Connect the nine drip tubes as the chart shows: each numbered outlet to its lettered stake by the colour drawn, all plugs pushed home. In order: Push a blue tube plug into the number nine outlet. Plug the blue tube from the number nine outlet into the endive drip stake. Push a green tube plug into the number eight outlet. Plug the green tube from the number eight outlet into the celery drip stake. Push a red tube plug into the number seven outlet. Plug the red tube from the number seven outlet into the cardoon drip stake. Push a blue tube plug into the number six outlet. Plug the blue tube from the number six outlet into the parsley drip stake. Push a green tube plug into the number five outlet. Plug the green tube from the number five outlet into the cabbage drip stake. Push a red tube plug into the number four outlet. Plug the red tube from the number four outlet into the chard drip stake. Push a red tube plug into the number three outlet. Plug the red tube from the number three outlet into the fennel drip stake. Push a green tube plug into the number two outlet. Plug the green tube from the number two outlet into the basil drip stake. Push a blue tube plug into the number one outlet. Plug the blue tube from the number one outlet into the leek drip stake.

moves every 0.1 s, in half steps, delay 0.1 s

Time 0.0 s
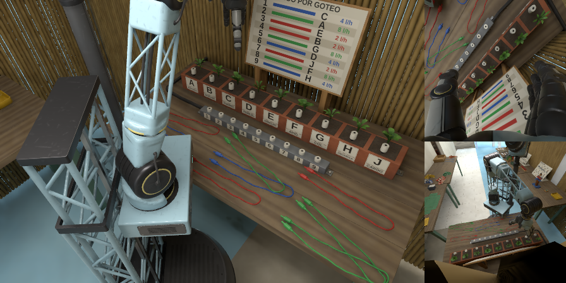C546 R514647531500600499498501600153t500408676i530590678m500590678r470590678e471558426

hold
B500500502
B500500508
B499500517
B499500526
R497500501 B498500533
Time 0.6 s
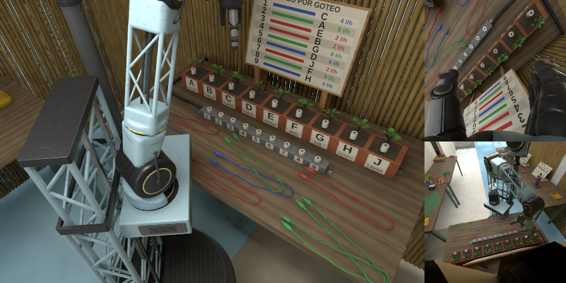C546 R509647534500600499495501600153t500408676i530590678m500590678r470590678e470558427

R497500501 B498500541
B498500549
B498500556
B497500562
B497500567
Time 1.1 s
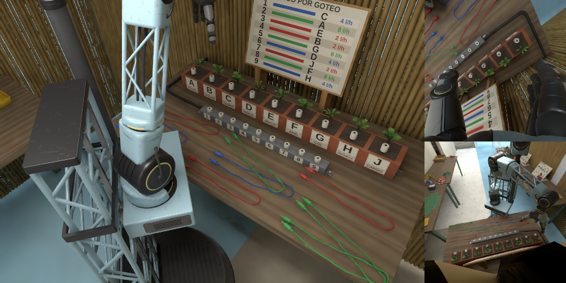C546 R480647547500600499476501597153t500408676i530590678m500590678r470590678e462558435

B497500572
R498498499 B496500575
B496500578
B496500581
R500500500 B496500582
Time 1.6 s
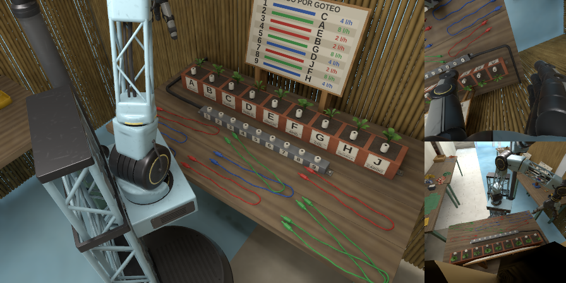C546 R440647555500600499453501588153t500408676i530590678m500590678r470590678e452558441

B496500582
B496500581
B497500580
B497500577
B497500573
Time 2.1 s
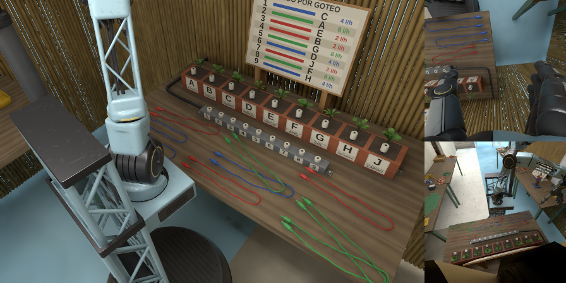C546 R392647552501600499429501571153t500408676i530590678m500590678r470590678e436558446

B496500569
R502500499 B496500564
B497500558
B498500552
B498500545
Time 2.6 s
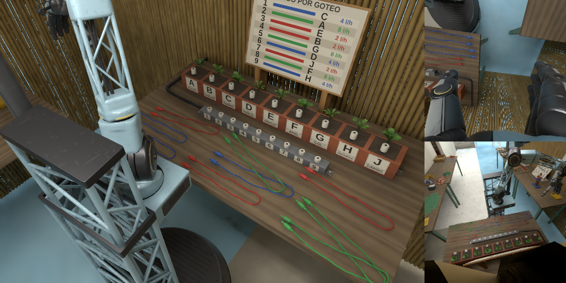C546 R356647540501600500415501552153t500408676i530590678m500590678r470590678e422558447

B498500537
R502498500 B498500529
R504500501 B499500520
B500500512
R502500502 B498500502
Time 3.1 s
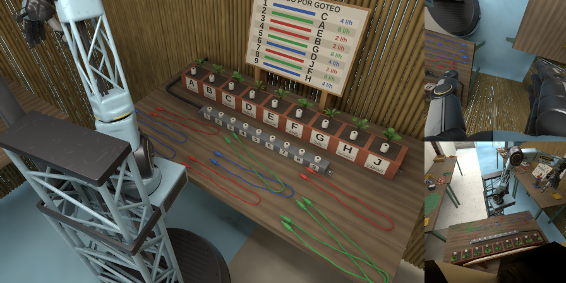C546 R340647531501600500410501543153t500408676i530590678m500590678r470590678e415558445

B490500491
R502498500 B478500479
B465501468
R502498498 B454502457
B445502449
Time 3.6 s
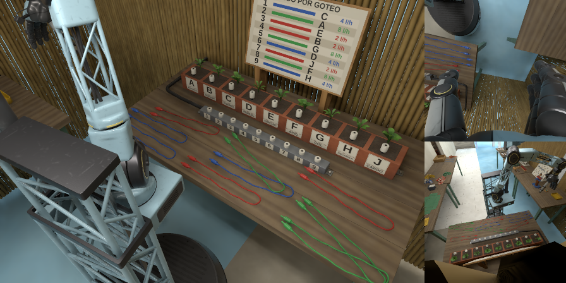C546 R345647527501600499413501549153t500408676i530590678m500590678r470590678e414558438

R502500500 B438503444
B434503440
B433504439
B436503441
B441503446
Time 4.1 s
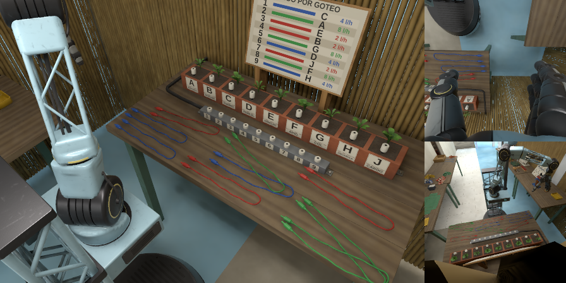C546 R360647510500600499426501567153t500408676i530590678m500590678r470590678e406558406

B449502453
B459502462
B471501474
R501500502 B484501487
R496500500
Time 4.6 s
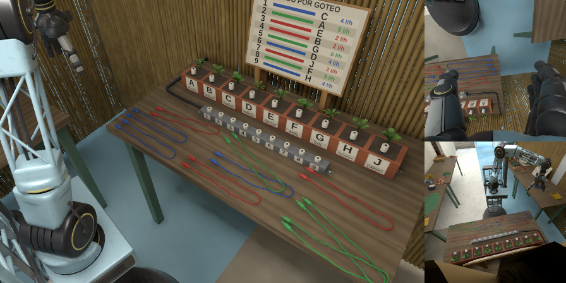C546 R365647500500600499435501576153t500408676i530590678m500590678r470590678e399558392

R498500501
hold
hold
hold
B500500500
E490490
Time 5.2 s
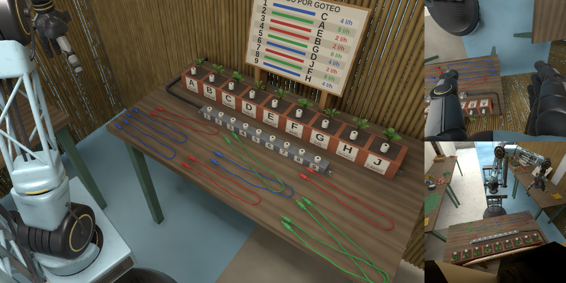C546 R364647500500600499435501576153t500408676i530590678m500590678r470590678e398558391

E465465
E434432
E407405
E399396
E412409
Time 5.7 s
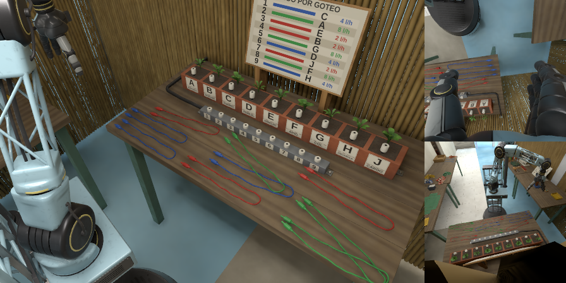C546 R364647500500600499435501576153t500408676i530590678m500590678r470590678e398558391

E442440
hold
hold
hold
hold
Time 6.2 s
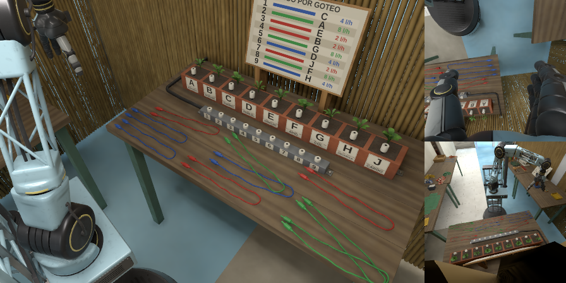C546 R364647500500600499435501576153t500408676i530590678m500590678r470590678e398558391

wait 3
Ri500506497r500506497
Ri500517492r500517492
Ri500522488r500522488
Ri500523487r500523487
Ri500518488r500518488
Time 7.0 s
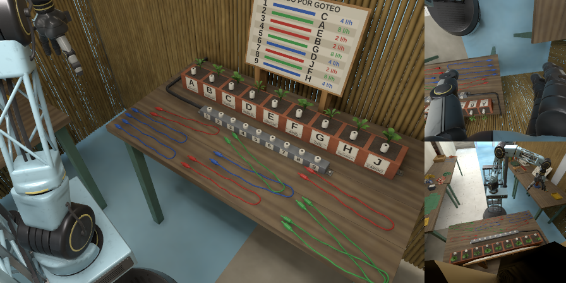C546 R364647500500600499435501576153t500408676i530607670m500590678r470607670e398558391

Ri500514489r500514489
hold
Ri500504496r500504496
Rt500502500m500499500
R504502497497504494500t500505500m500495500
R509504496493510487500t500508500m500492500
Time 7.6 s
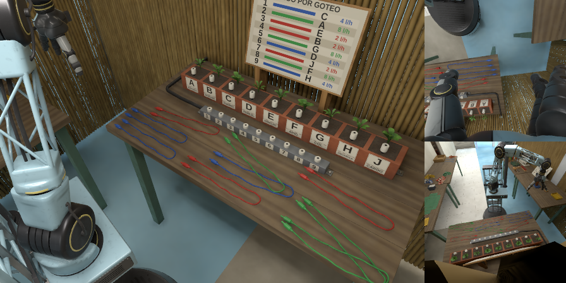C546 R364647500501600499435501576153t500408676i530621660m500590678r470621660e398558391

R516510495488518480500t500510500m500490500
R525516491483526476500t500511500m500490500
R534520491483536473500t500509500m500489500
R538520488483540473500t500507499m500489499
R541522486482544475500t500506499m500490499
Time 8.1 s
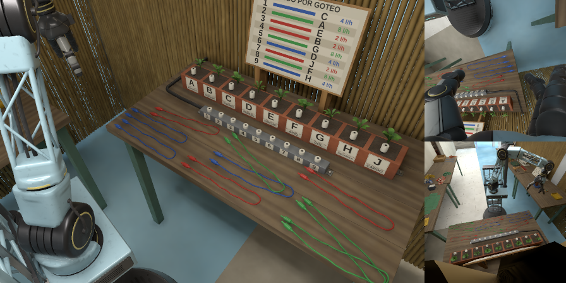C546 R371650498518597485456522587128t500422677i530621660m500574679r470621660e396561400

R543524487483546477500t500506499m500490499
R544524485483548480500t500507500m500490500
R546524486485548481500t500508500m500489500
R547524484486548484500t500509500m500488500
R549524485488550485500t500509500m500488500
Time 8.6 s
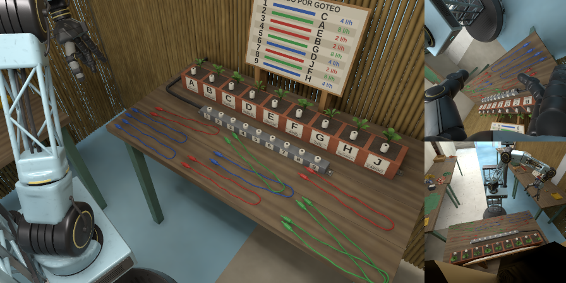C546 R382656493524589462501539592104t500431676i530621660m500558678r470621660e396566410

R550524483488550485500t500509500m500488497
R550524483490550485500t500509500m500488492
R551526484490550485500t500509500m500488487
R552526482490552485500t500509500m500489485
R552526482491552486500t500509500m500490490
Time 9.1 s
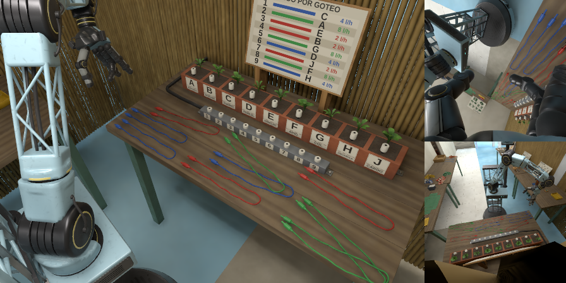C546 R395662488514582444546544577072t500443676i530621660m500538668r470621660e399570417

R552526482491550486500t500510496m500490495
R553526481490550485500t500511491m500490499
R554526483490550485500t500512486m500494499
R552526482489550487500t500511485m500494500
R554526479489550487500t500510489m500496500
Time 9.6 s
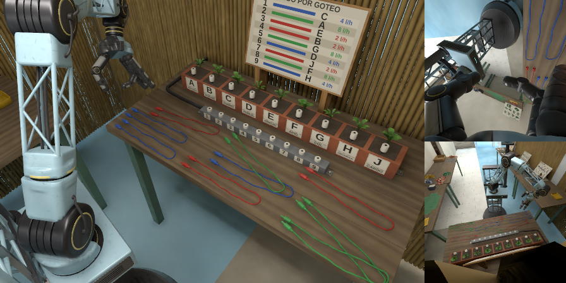C546 R408669484496576435580541543043t500460666i530621660m500525660r470621660e405573421

R556528480487550486500t500508494
R556528480486550488500t500507498
R556528480485550490500t500506501
R558528481485550490500t500505501
R559530479484550492500t500501500m500499499
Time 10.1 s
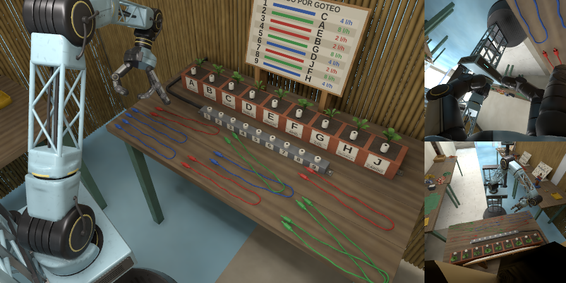C546 R421676478473569433594534497028t500471658i530621660m500522660r470621660e412576424

R557530478485550494500t500503499i500503498m500495498r500503498
R558530476485550494500t500501500i500504496m500499500r500504496
R560530477486550497500
R560530477486552497500t500504499i500499500m500496498r500499500
R560530475488552498500t500503500i500501499m500502500r500501499
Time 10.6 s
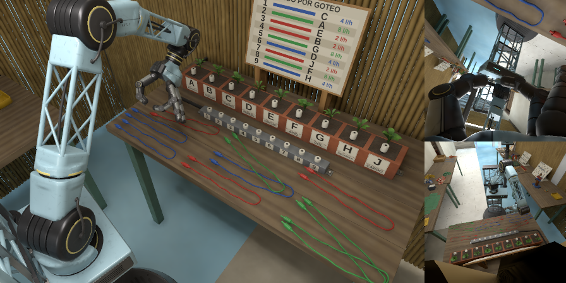C546 R436684473447562442584526452024t500473658i530624657m500520660r470624657e423581426

R559532474487552500500
R558532476488552501500
R559532474491552500500
R558532472494554499500
R557530473496554498500
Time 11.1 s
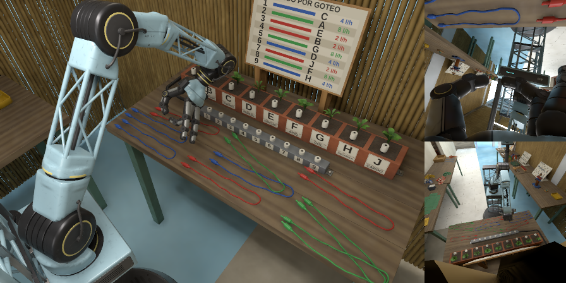C546 R450692466425557466552518416022t500476658i530625657m500521660r470625657e435584425

R557532473497554496500
R552530473497554492500
R550530474498552490500
R549528476499552486500
R549528476498552483500
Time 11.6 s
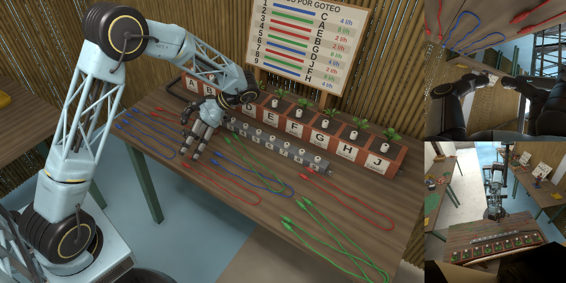C546 R464701461420560502508514401022t500476658i530625657m500522660r470625657e443582417

R544526476497550480500
R542526477494550477500
R537526481491548475500
R533524481489546474500
R532524483485544472500
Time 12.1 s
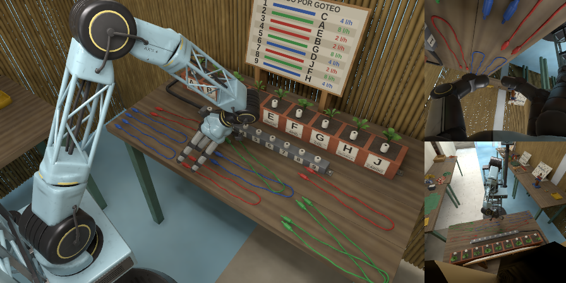C546 R475708456440574531466511407022t500476658i530625657m500522660r470625657e440575408

R531522485482542470500
R526520489480540469500
R523522492476540469500e437478496
R521522491472538472500e435484509
R519524494469536473500
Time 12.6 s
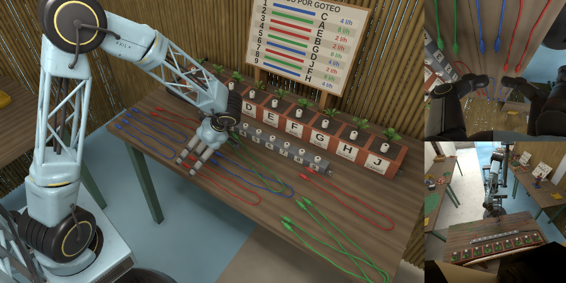C546 R483715452473591532436509423022t500476658i530625657m500522660r470625657e428568404

R518522496468534474500
R514522499467530476500
R511520501470526480500
R510520503473520483500
R506520501480514487500
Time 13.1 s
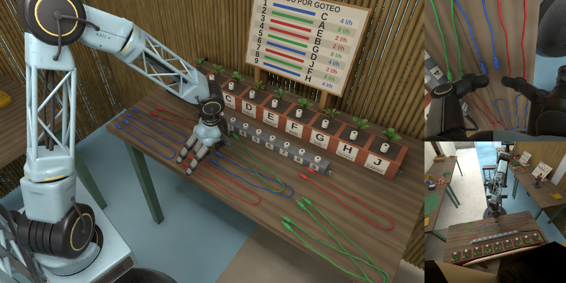C546 R488721450498599511419505442022t500476658i530625657m500522660r470625657e414569412

R504518502484508492500
R502510501491504495500
hold
hold
hold
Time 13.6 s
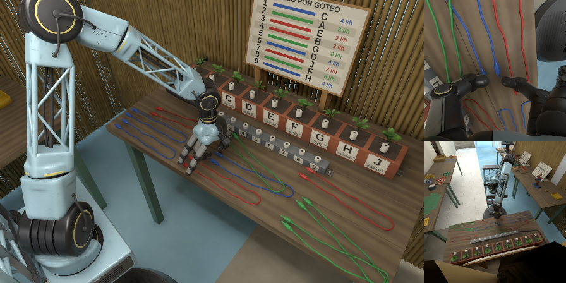C546 R489723450503600502416504446022t500476658i530625657m500522660r470625657e408574421

hold
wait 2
R499510497499498502500
R498522495499494502500
R497538492498490504500
R497548489497486505500
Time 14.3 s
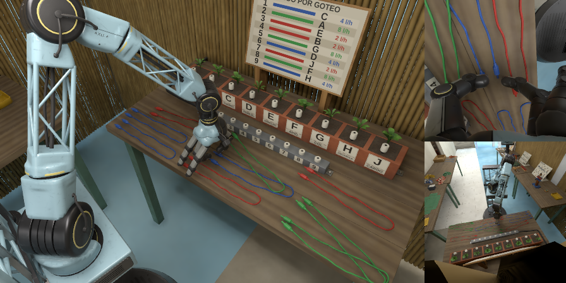C546 R489726450502600501417503445022t500476658i530625657m500522660r470625657e409575422

R497546492498490504500
R498538495499494502500
R496526498
R500516500
R500508500
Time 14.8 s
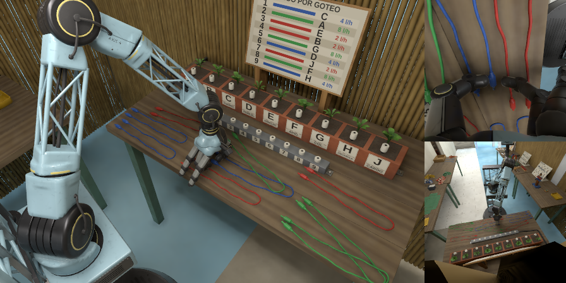C546 R488736448500600500421500439023t500476657i530625657m500522659r470625657e415579427

hold
hold
Rt500500501m500499502
R501506498t500503500m500498501
R505504494t500504500m500496501
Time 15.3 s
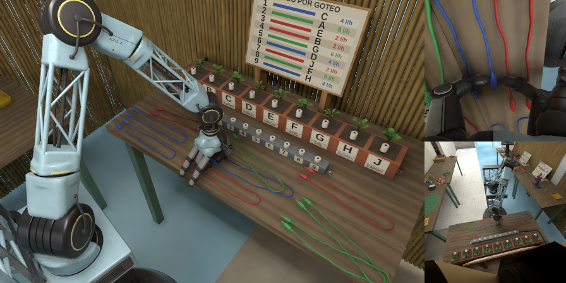C546 R488736448500600500421500439023t500476657i530625657m500522659r470625657e415579427

R506502492t500505500m500496501
R505502494m500496501
Rt500503501m500496501
Rt500503500m500495500
Rt500503500
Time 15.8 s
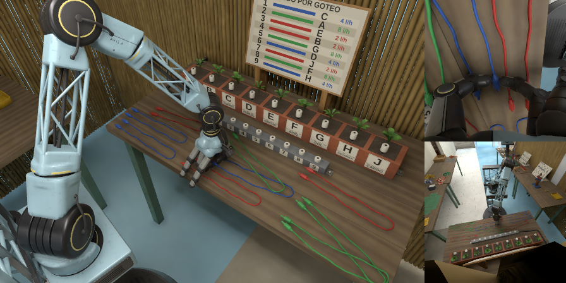C546 R488736447499600500421500439014t500481658i530625657m500518660r470625657e416579427

Rt500499500m500499500
Rt500503498i500498502m500494497r500498502
Rt500507496i500494505m500488494r500494505
Rt500511494i500493506m500483491r500493506
Ri500492506r500492506
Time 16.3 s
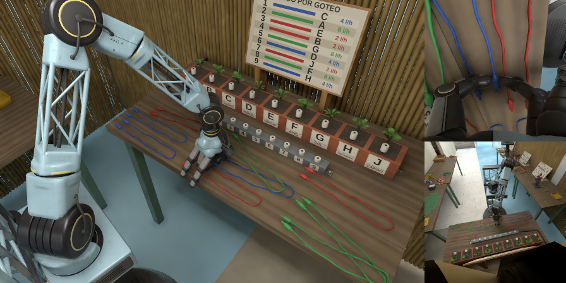C546 R489736447500600500421500439009t500482657i530621660m500514658r470621660e416579427

Ri500492506r500492506
Ri500492506r500492506
Ri500492505m500485493r500492505
Ri500492505r500492505
Rt500510495i500492505m500485492r500492505
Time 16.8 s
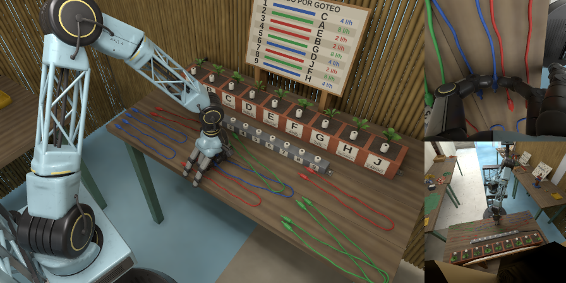C546 R489736447500600500421500438007t500484657i530611667m500513658r470614665e416579427

R502498501501500498500i500492505m500485492r500492505
R504486500505498496500i500492505
R510468498509492491500i500492504r500492505
R521454495516482483500m500484491r500492505
R531448493519474476500r500492505
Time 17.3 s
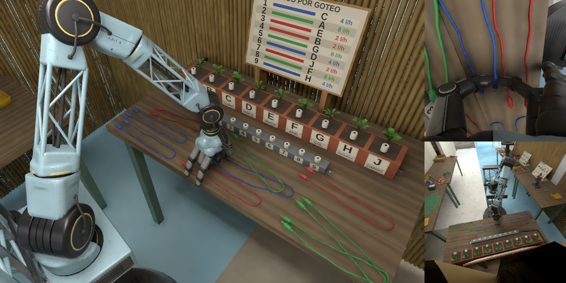C546 R490732447503600504424505435006t500484657i530600674m500513659r470607670e415574419

R543448491518468474500i500496502r500492504
R552452491517464473500r500492504
R561458491512462473500r500493503
R563460492508464472500
R563466492503466472500
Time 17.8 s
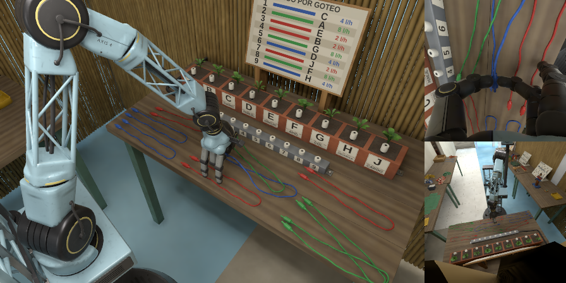C546 R503720445522595522452530418006t500484657i530595676m500513659r470596675e421564399

R565470493501468473500
R566474494498472474500
R561478496497476476500
R556480498496478478500
R555482495494480477500
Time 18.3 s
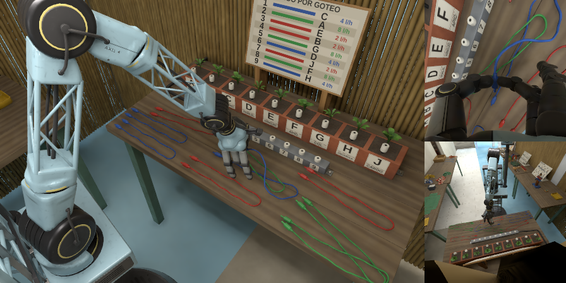C546 R518713444535590528480536409006t500484657i530594677m500513659r470595676e427563391

R550484495495482479500
R543488496496484482500
R540490496496486482500
R539492498496488482500
R539492498496488482500
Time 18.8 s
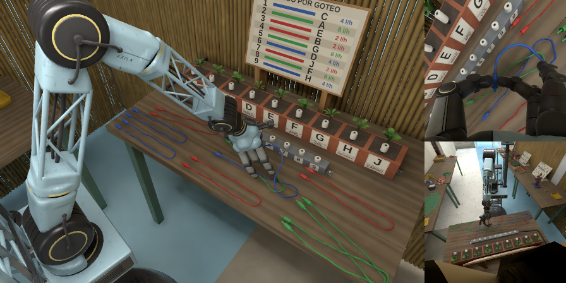C546 R531710443545584530502533406006t500484657i530594677m500513659r470595676e435563384

R543492496497488480500
R548492496497486476500e544510464
R551492497496486473500e542512472
R555492499495484470500e545516474
R568494495496482464500
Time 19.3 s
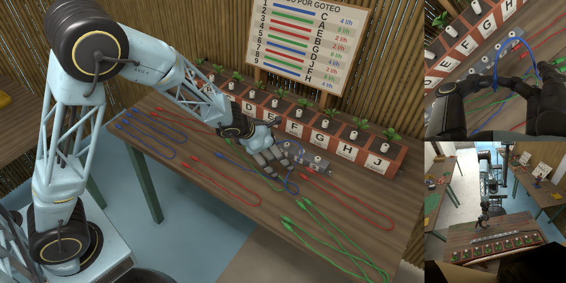C546 R543708442557575533519527405006t500484657i530594677m500513659r470595676e445565376

R580498494498480456500
R582502494499482450500
R579506496503484447500
R572510497506488446500
R567514497510492447500
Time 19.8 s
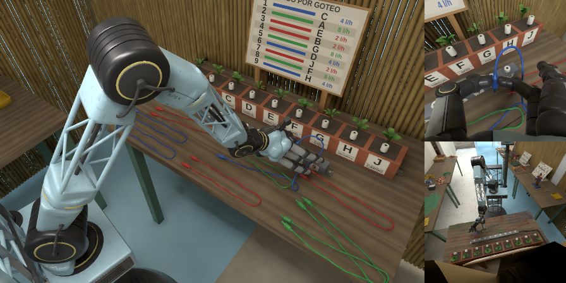C546 R565707441577547542543510410006t500484657i530594677m500513659r470595676e468578370

R559520499514496448500
R552524500515498454500
R543528500514502460500
R533528502513504466500
R522528505510502476500
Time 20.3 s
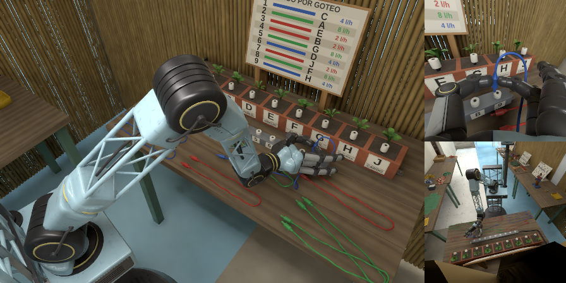C546 R578710441587513547547501412006t500484657i530594677m500513659r470595676e487596372

R516524504507502486500
R509514500t500509496m500486493r500499501
Rt500506498i500499500m500491496
Rt500505498m500493497
hold
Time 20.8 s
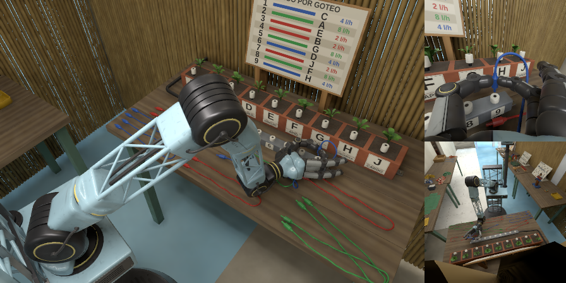C546 R582714442589500546546500411006t500484657i530594677m500513660r470594676e495607375

Ri500501500m500492496
hold
hold
R500504500501500498500t500507496i500501499m500489494r500502499
R501508498502500496500t500508496m500487493r500501499
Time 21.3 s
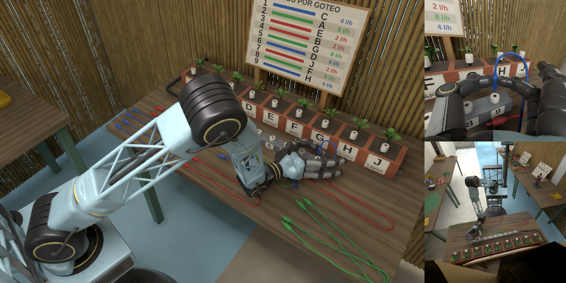C546 R582714442589500546546500411006t500484658i530595677m500513660r470594677e495607375

R503512499
R503510499
R500510500i500499500
R500512500
R500512500
